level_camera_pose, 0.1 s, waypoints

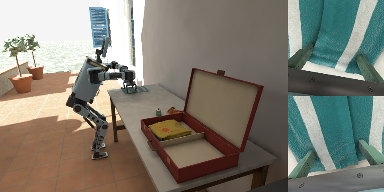R -176 660 2228, 3 100 1, 95 -3 31, 100. L -231 660 2398, 3 100 0, -96 3 -29, 100. Base. Camera 1480, -1 31 95, 100 3 0
R456665807503600501595497531100 L442665850503600500404503471100 B500500500

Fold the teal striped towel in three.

R458661807505600501595495530091 L444661851504600501404504471090
